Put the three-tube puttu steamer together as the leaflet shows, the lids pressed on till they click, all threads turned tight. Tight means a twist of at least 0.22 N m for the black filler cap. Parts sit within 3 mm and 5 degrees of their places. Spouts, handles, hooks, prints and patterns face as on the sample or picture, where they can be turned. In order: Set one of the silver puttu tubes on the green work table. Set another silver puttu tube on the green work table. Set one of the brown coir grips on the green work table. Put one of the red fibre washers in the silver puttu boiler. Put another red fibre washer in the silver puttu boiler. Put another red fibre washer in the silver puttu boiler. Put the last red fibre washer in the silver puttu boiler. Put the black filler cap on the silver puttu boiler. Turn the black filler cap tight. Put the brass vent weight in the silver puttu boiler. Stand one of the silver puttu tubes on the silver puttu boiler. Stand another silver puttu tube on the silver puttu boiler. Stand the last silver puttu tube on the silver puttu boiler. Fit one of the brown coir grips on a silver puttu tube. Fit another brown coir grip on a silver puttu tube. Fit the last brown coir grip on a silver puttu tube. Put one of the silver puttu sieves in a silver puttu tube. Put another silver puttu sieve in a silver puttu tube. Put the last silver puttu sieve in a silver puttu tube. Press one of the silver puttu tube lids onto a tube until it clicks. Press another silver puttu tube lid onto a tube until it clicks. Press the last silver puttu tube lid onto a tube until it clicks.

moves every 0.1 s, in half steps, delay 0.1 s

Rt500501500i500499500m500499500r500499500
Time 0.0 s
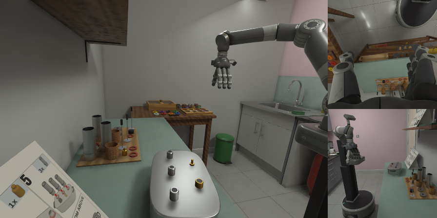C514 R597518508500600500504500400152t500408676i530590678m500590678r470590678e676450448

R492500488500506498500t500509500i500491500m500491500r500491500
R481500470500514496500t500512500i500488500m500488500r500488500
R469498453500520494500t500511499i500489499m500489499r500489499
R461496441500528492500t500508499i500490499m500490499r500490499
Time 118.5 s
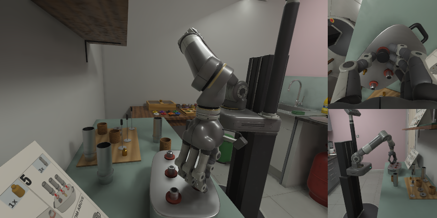C514 R533573346500600500418500443035t500472676i530524678m500529679r470524678e534468438

R502500500500598500500t500506498i500498499e512492495
R502500500500600500500r500498500
R500500500500598500500t500504499m500492498r500499500
R500500500500598500500t500503499i500500501m500493498
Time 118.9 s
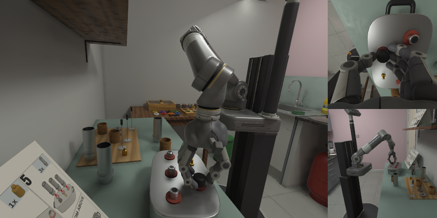C514 R533573346500600500401500516033t500473676i530522677m500529679r470522677e537465437

R502500502500600500500r500501500e512488495
R502500502500600500500i500501500
R500500500500598498500t500502499i500501500
R502500500500598500500
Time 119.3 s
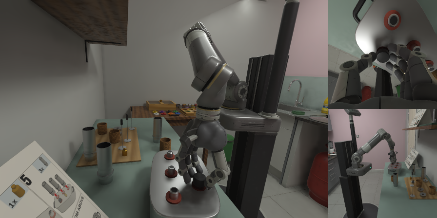C514 R533573346500600500440500580034t500472676i530522678m500529679r470522677e541462435

R502500500500596500500t500504499i500499500m500492498e517488492
R502500500498564500500t500507498m500491498r500499499
R502500500498524500500t500509498i500497499m500490498r500498499
R502500500500504500500
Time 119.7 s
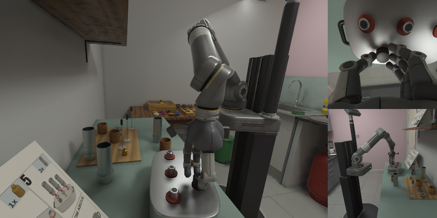C514 R532573346500600500501500600034t500472676i530522677m500529678r470522677e544460434

Rt500508498i500499500r500499500
Rt500506498m500493498
Rt500502499m500497499
Rt500499500i500501500m500501500r500501500
Rt500498500i500502500m500502500r500503500
Rt500497500i500504500m500503500r500504500
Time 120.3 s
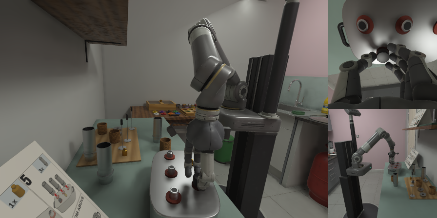C514 R533573346500600500503500600035t500472676i530521677m500530679r470521677e544460433

Rt500496500i500505500m500504500r500505500
Rt500494500i500509500m500504500r500508501
Rm500501500r500507501
Rt500497500i500506501r500506501
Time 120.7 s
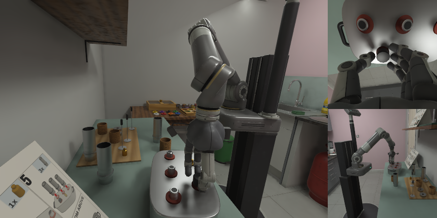C514 R533573346500600500502500600044t500467676i530528677m500534679r470528677e544460433

hold
R500498500500498500500
R502500500500466500500i500501500m500499499
R502500502500426500500
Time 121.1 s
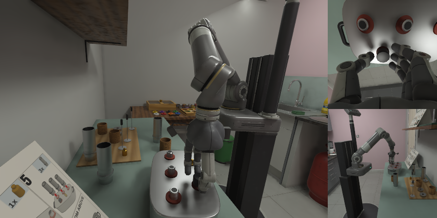C514 R533573345500600500498500600045t500465676i530532678m500534679r470532678e544460433

R502500502500406500500e479516510
R500500502500400500500
R500500502500400500500
R502498500500402500500e483514508
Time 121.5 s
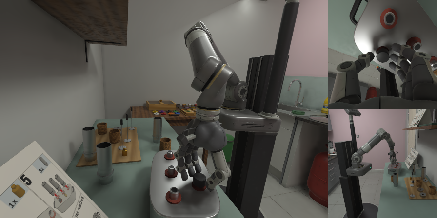C514 R533573346500600500432500574044t500465676i530533678m500533678r470532678e541462435

R502500502500402500500
R498500502500402500500
R500500502500402500500e477522510
R500500502500404500500
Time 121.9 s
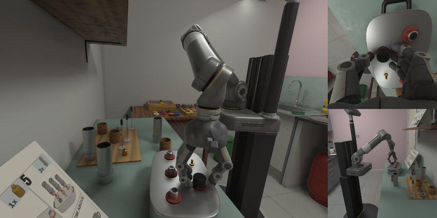C514 R533573346500600500400500506045t500465676i530533678m500533678r470532678e537465437

R498500502500406500500e482520506
R500500502502406500500
R500500500500404500500
R500500500500404500500e488512503
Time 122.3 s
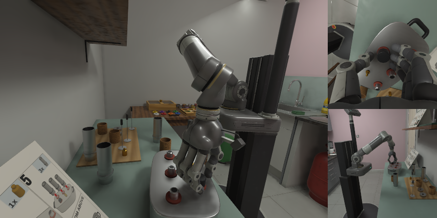C514 R533573346500600500422500437045t500465676i530533678m500533678r470532678e533469439

R500500502500406500500
R496500502500406500500
R498500500502406500500e490512503
R500500500500406500500
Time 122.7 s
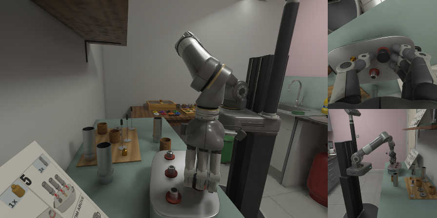C514 R533573347500600500485500401045t500465676i530533678m500533678r470532678e531471440

R498500500500406500500
R498498500500406500500e494510501
R500498498500406500500
R500500498500406500500
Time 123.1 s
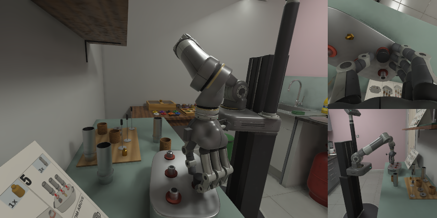C514 R533573346500600500554500416045t500465676i530533678m500533678r470532678e529474441

R500500500500406500500e494510501
R500500500500406500500
R498500500500406502500
R500500498500406502500e496506500
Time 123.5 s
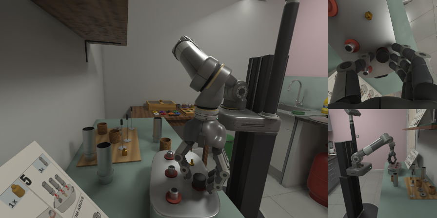C514 R532573346500600500597500474045t500465676i530533678m500533678r470532678e528475441

R502500498500406500500
R498500498500406500500
R500500500500406500500e494508501
R502500500500406500500
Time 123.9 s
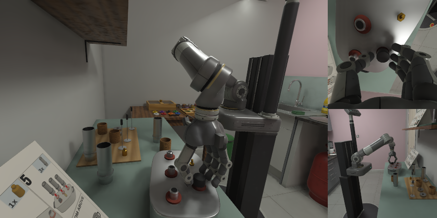C514 R532573346500600500589500545045t500465676i530533678m500533678r470532678e528476441

R500500500500424500500
R500500500500462500500
hold
R500500500500500500500
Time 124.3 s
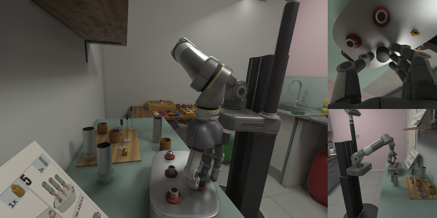C514 R532573346500600500561500579045t500465676i530533678m500533678r470532678e527477441

hold
Rt500505500i500495500m500496500r500495500
hold
Rt500505500i500495500m500496500
Rt500505500i500495500m500496500r500496500
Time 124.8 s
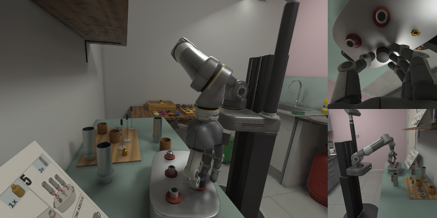C514 R532573346500600500561500579038t500469676i530529678m500530678r470528678e527477441

Rt500507498i500497499m500497499r500497499
Rt500518493i500492497m500491497r500492497
Rt500526489i500488496m500486496r500488496
Rt500523491i500491497r500490497
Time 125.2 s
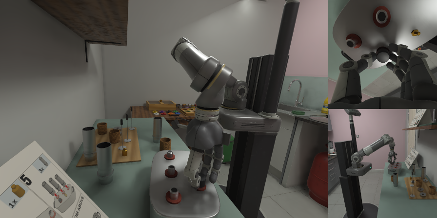C514 R532573345500600500561500579033t500474675i530522676m500530678r470522676e527477441

R502498504500518500500i500493499m500483496r500493499e498502502
R503498506500556500500t500518494i500498500r500498500
R503498506500586500500t500513496i500501501m500486497r500501501e502496502
R502498504500596500500t500510498i500504502m500488498r500504502e514480497
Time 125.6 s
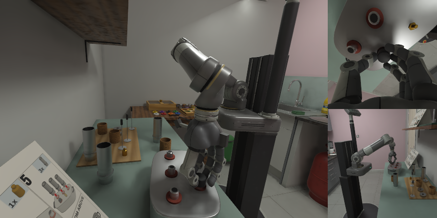C514 R532573345500600500581500559032t500476675i530514674m500531678r470514674e527477441

R504498504500596500500t500505498i500506502m500491498r500506502e539448486
R504500504500600502500t500503499i500506502m500492499r500506502e562426476
R504500504500604500500t500501499i500505501m500493498r500505501e571426471
R502498502500604500500t500502500i500504501m500494499r500504501
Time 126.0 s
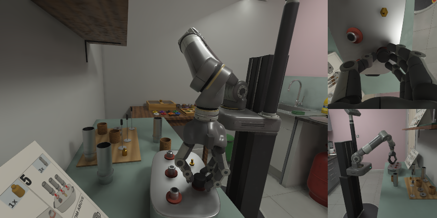C514 R532573346500600500599500488033t500473675i530520677m500530678r470520677e535468438

R502498502500602500500t500504499m500494499
R502500502500598500500t500509498i500499500m500492499r500499500
R502500502500598500500t500511496i500497499m500491498r500497499
R502500502500600500500t500510497
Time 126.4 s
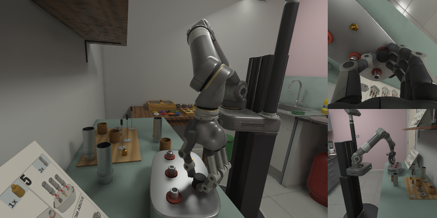C514 R532573346500600501562500421033t500473676i530522677m500529678r470522677e543460434

R502500500500598500500t500509498r500499500
R504500500500598500500t500507498i500500501m500492498
R504498500500600500500t500506498m500493498
R504500500500600500500i500501500r500501500
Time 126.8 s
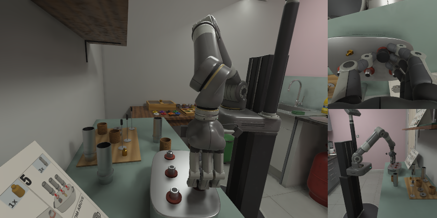C514 R533573347500600500489500401033t500473676i530521677m500529678r470521677e548457432

R502500498500602502500t500504499i500501500m500494499
R502498498500604502500t500503500i500502501r500502501
R502500498500604500500i500502501e519492490
R502500498500604500500t500504499i500501500m500493498
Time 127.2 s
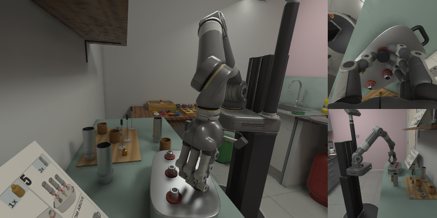C514 R533573347500600500421500438034t500473676i530522678m500530679r470522677e554454429

R500500498500604500500m500494499
R500500498500604500500t500503499i500501500r500501500
R500500498500604500500t500502499m500495499
R500500498500604502500
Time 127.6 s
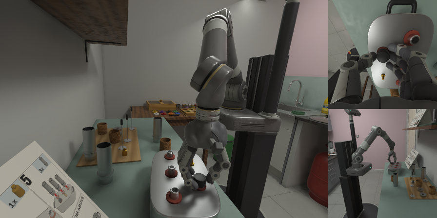C514 R533573346501600500401501514034t500473676i530523678m500530679r470523678e559452426

R500500498500604502500t500501500i500501500m500495499r500501500
R500500498500604500500t500502499m500494498
R500500500500604500500t500504499i500499500m500493498r500499500e519496490
R500500500500604500500t500505499
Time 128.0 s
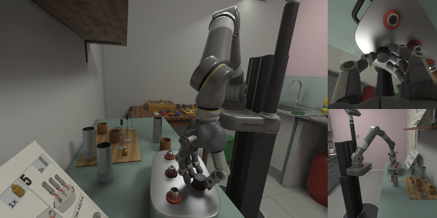C514 R533573346500600500442500581035t500472676i530524678m500530679r470524678e565451422

R500500500500602500500t500506498m500493498r500498499
R500500500500574502500i500499499m500492498
R500500500500532502500m500493499
R500500500500508500500t500504499
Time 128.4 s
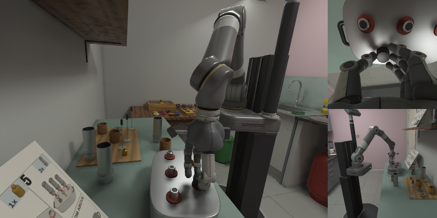C514 R533574346500600500502500600034t500473676i530522677m500530678r470522677e570450420

Rt500505499m500492498
hold
Rt500503499m500496499
Rt500500499m500501500
Rt500498500i500502500m500502500r500502500
Rt500497500i500503500m500503500r500504500
Rt500496500i500505500m500504500r500505500
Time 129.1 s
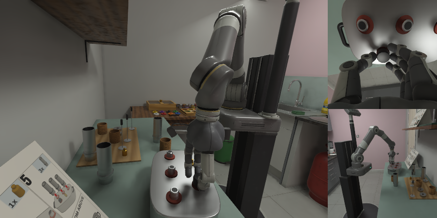C514 R533574345500600500503500600036t500472676i530522677m500531679r470522677e570450419

Rt500494500i500508501m500505500r500508501
Ri500507501m500501500r500507501
Ri500506501m500498499
Rt500498500r500503500
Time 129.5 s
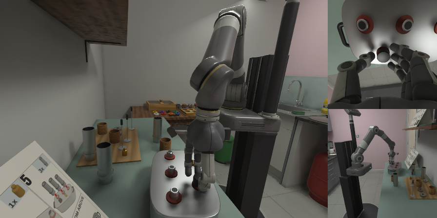C514 R533574345500600500503500600046t500467676i530529677m500536679r470530678e570450419

Rr500502500
R500498502500472500500
R502498502500428500500
R500500502500404500500
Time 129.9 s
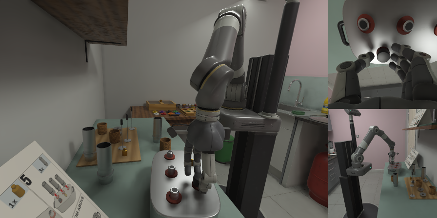C514 R533574346500600500494500600045t500465676i530532678m500533678r470532678e570450420

R500500500500396500500
R500500500500396500500
R500500502500398500500
R500500504500396500500e470506519
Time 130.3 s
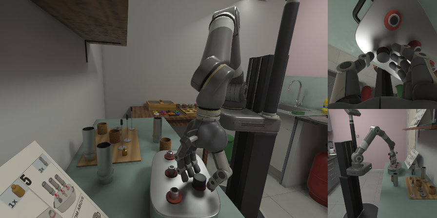C514 R533574346500600500426500567045t500465676i530532678m500533678r470533678e565451423

R500500502500396498500
R500500502500398498500
R500500502500398500500
R500498502500396500500
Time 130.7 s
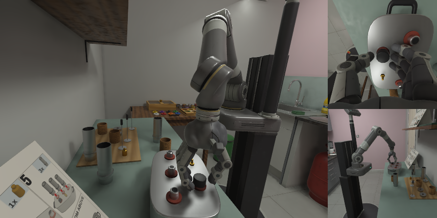C514 R533574346500600500400500493045t500465676i530532678m500533678r470533678e558452426

R498498502500396500500
R498500502500396500500
R500500500500398500500
R500500500500398500500e469516515
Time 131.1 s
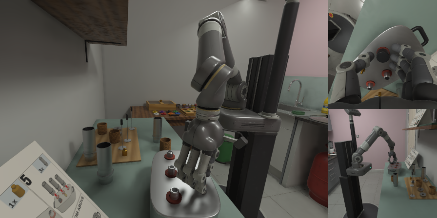C514 R533574346500600500436500423045t500465676i530532678m500533678r470533678e553454429

R498500502500396500500
R496500502502398500500
R498500500502400500500
R500500498500400500500
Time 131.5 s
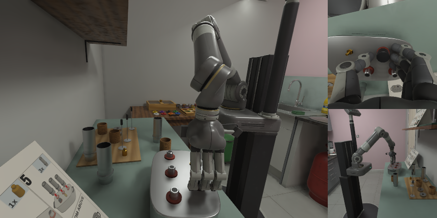C514 R532573347500600500511500401045t500465676i530532678m500533678r470533678e547457432

R498500498500402500500
R500500500500402500500
R500500500500402500500
R500500500500402500500e477518508
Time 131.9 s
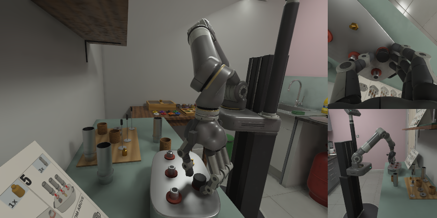C514 R532574346500600500577500436045t500465676i530532678m500533678r470533678e543460434

R500500498500402500500
R498500498500402500500
R500500500502402500500
R502500498500402500500
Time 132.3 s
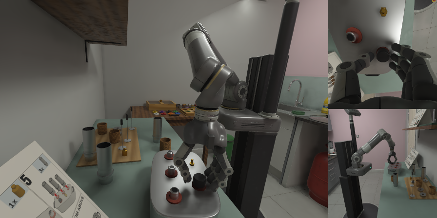C514 R532574346500600500600500507045t500465676i530532678m500533678r470533678e539464436

R502500498500400500500e465536514
R502500500500408500500e446558522
R498500500500444500500e463544516
hold
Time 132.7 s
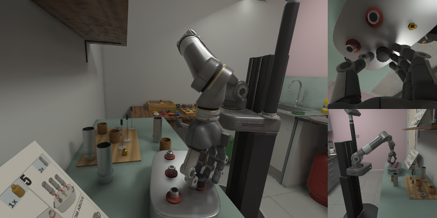C514 R532573346500600500568500573045t500465676i530532678m500533678r470533678e531471439

hold
hold
Rt500504500i500496500m500496500r500497500
Rt500505500i500495500m500495500r500496500
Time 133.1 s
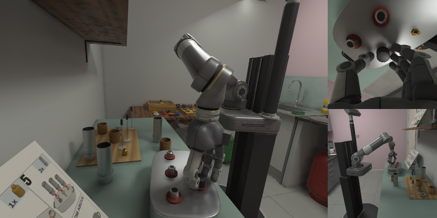C514 R532573346500600500562500578045t500465676i530532678m500533678r470533678e530473439

Rr500496500
Rt500505500i500495500m500501500r500496500
Rt500504500m500501500r500496500
Rt500503499i500499500m500498499r500499500
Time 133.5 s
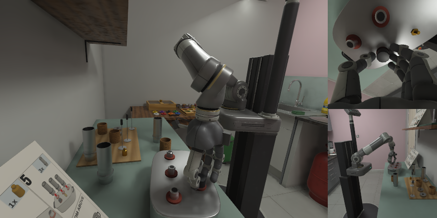C514 R533573346500600500562500578037t500470676i530527678m500531678r470529678e530473439

Rt500513496i500494498m500490498r500494499
Rt500523491i500489496m500484496r500489497
R500500502500506500500t500526489i500487496m500483496r500487496
R502500504500544500500t500523491e529464489
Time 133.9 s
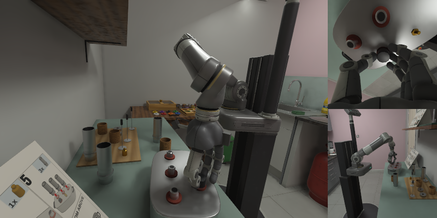C514 R532574345500600500562500578033t500474675i530521676m500530678r470522677e530473439

R503500506500584500500t500518494i500497500m500484497r500498500e562432474
R505500506500600500500t500513496i500503501m500486497r500503501e568434473
R502498504500602500500t500508498i500506502m500489498r500506502
R502500504500602500500t500504499i500507502m500491498r500507502
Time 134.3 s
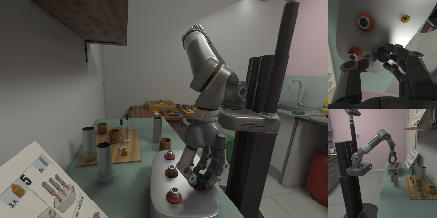C514 R532574346500600500593500536032t500476675i530514674m500531678r470515675e540463435

R504500504500602500500t500502500i500507503m500493499r500507503
R504500502500600500500t500501500r500505502
R502500502500598500500i500503501m500494499
R502502502500598500500i500502500r500502500
